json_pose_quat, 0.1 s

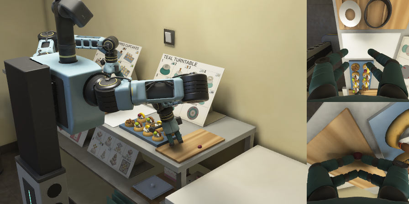R 424 -190 13, 25 -15 -96, 52 85 0, 12, tips 19 -14 108, 19 14 108, -19 6 108, -19 -6 108. L 412 254 166, 0 0 -100, 100 0 0, 43, tips 19 30 131, 19 -30 131, -19 -30 131, -19 29 131. Base. Camera -552 -1180 774, 60 70 -37, 76 -65 -1
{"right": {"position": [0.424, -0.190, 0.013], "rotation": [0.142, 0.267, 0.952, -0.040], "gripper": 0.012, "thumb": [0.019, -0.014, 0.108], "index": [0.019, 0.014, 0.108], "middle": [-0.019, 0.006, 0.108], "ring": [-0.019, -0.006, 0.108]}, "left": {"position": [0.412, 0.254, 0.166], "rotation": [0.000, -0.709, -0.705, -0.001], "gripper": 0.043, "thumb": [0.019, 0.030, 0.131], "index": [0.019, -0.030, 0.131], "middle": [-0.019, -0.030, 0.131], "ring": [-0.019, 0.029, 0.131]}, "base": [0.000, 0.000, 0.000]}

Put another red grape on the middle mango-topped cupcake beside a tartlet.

{"right": {"position": [0.425, -0.190, 0.018], "gripper": 0.000, "thumb": [0.019, -0.012, 0.108], "index": [0.019, 0.011, 0.107], "middle": [-0.019, 0.004, 0.106], "ring": [-0.019, -0.004, 0.106]}, "left": {"position": [0.412, 0.254, 0.165], "rotation": [0.001, -0.709, -0.705, -0.001], "middle": [-0.019, -0.029, 0.131]}}
